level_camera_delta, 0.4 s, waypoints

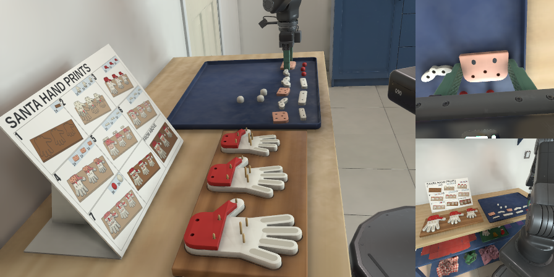R 241 479 1461, 0 100 0, 28 0 96, 71. Base. Camera 497, -5 46 89, 99 10 0

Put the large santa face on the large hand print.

R497480490500500500496 B500500500
